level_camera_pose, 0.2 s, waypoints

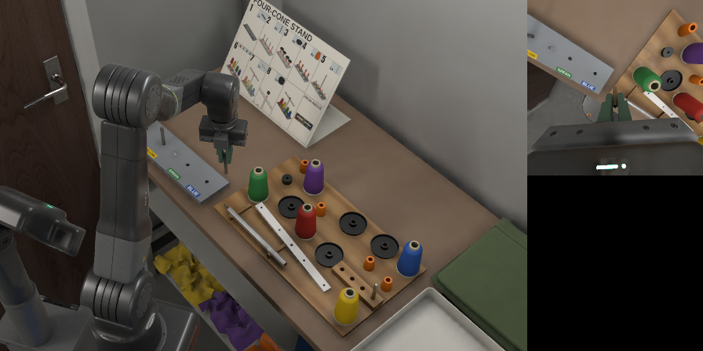R -80 1320 1186, 1 100 0, 99 -1 -16, 8. Base. Camera 1469, 1 76 65, 100 -1 0
R480830546501600500599499484008 B500500500

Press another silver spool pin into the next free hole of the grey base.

R469832555500600500599500488000
